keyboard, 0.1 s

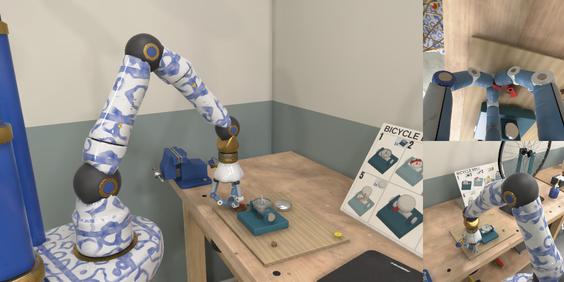R 37 499 1019, 0 100 0, 100 0 10, 5, tips 0 -9 132, 10 5 133, -10 4 133. Base. Camera 527, -1 27 96, 100 4 0

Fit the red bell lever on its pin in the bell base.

> r5 x5
